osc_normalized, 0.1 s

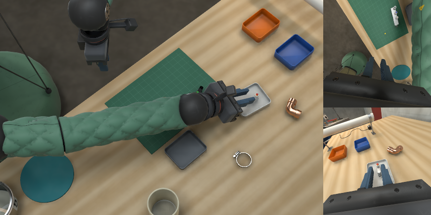R 1120 38 51, 57 68 -45, 77 -64 0, 22. L 758 -97 226, 0 1 -100, 36 -93 -1, 20. Camera 1171 -609 1201, -21 41 -89, 92 38 -4

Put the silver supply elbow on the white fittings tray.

[-0.038, -0.052, 0.108, -0.031, 0.021, -0.002, 0.60, 0.001, -0.004, -0.001, 0.000, 0.000, 0.000, 0.64]
